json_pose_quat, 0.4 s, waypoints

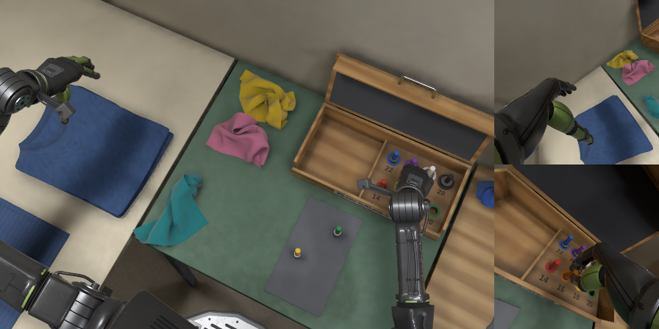R 642 -243 919, 1 0 -100, 100 1 1, 4, tips 15 38 124, 24 56 125, 6 58 125, -10 43 56, -22 41 51. L 421 450 1225, 0 0 -100, -100 -1 0, 96, tips 15 12 123, 21 -106 124, 4 -106 125, -13 -107 122, -28 -104 102. Base. Camera 84 -174 2371, 29 19 -94, 45 -89 -4
{"right": {"position": [0.642, -0.243, 0.919], "rotation": [0.003, 0.704, 0.710, 0.004], "gripper": 0.004, "thumb": [0.015, 0.038, 0.124], "index": [0.024, 0.056, 0.125], "middle": [0.006, 0.058, 0.125], "ring": [-0.010, 0.043, 0.056], "little": [-0.022, 0.041, 0.051]}, "left": {"position": [0.421, 0.450, 1.225], "rotation": [0.002, 0.710, -0.704, 0.000], "gripper": 0.096, "thumb": [0.015, 0.012, 0.123], "index": [0.021, -0.106, 0.124], "middle": [0.004, -0.106, 0.125], "ring": [-0.013, -0.107, 0.122], "little": [-0.028, -0.104, 0.102]}, "base": [0.000, 0.000, 0.000]}

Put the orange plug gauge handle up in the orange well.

{"right": {"position": [0.642, -0.243, 0.920], "gripper": 0.020, "thumb": [0.015, 0.027, 0.124], "index": [0.025, 0.067, 0.125], "middle": [0.006, 0.068, 0.126], "ring": [-0.010, 0.042, 0.058], "little": [-0.022, 0.040, 0.052]}}
